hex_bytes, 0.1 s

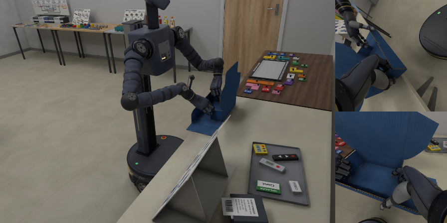R 180 738 1373, 22 81 54, 86 9 -50, 87, tips 16 -8 124, 22 93 126, 12 94 125, -18 99 121, -28 91 108. L 289 760 1564, 30 96 2, 56 -19 81, 12, tips 15 -34 123, 21 -62 125, 4 -60 124, -13 -57 122, -27 -59 110. Base. Camera 1543, -3 48 88, 100 6 0

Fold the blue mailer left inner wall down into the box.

8008008008008008002357FD83A8077FF7EB8058017F4802800800800800800800800800800800800800FF07FD8138048047F3800800800800800800800800800800800800800
